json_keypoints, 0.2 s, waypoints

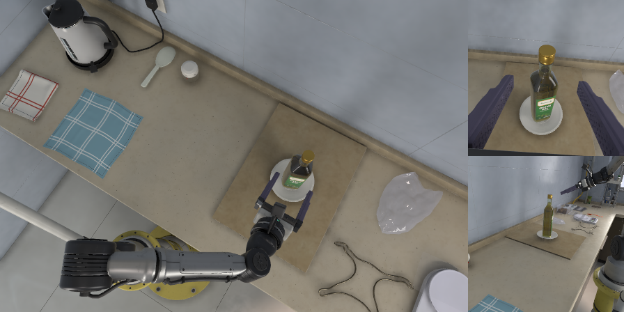R 377 -298 336, 87 0 -50, 0 -100 0, 79. Camera 170 -264 1138, 24 15 -96, 51 -86 -1
{"arm": {"points": [272.7, -298.4, 396.2, 376.7, -248.4, 336.5, 376.8, -347.6, 336.2]}}

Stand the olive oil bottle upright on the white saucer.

{"done": true}
